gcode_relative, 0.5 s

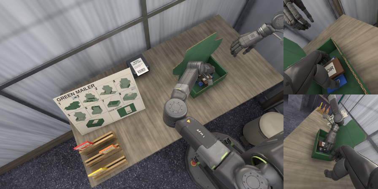R 491 -231 167, 1 7 -100, 27 96 7, 42, tips 15 19 125, 21 75 125, 4 75 125, -12 76 121, -27 78 109. L 504 -47 37, 0 0 -100, -10 100 0, 81, tips 14 -1 124, 21 -95 125, 4 -98 124, -12 -92 122, -28 -94 107. Base. Camera 178 430 1008, 39 -8 -92, -44 -89 -11

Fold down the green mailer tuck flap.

T1 G91 G1 X0.0 Y0.0 Z0.0 A0.0 B0.0 C0.0 S42.2
T2 G91 G1 X-4.6 Y-0.9 Z67.2 A0.1 B0.1 C7.3 S75.6
T2 M100 (thumb) 0.9 -1.0 0.0
T2 M100 (middle) 0.1 6.6 1.2
